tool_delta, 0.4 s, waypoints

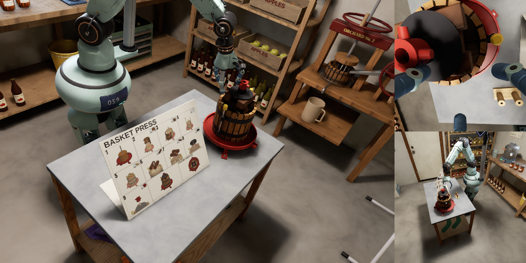R 213 589 985, 24 97 4, -96 24 -14, 84, tips 0 -48 147, 44 25 147, -44 25 147. Base. Camera 1634, 10 66 74, 99 -15 0

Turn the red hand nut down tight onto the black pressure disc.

R494466510500500499502t500497499i501501500m499501500
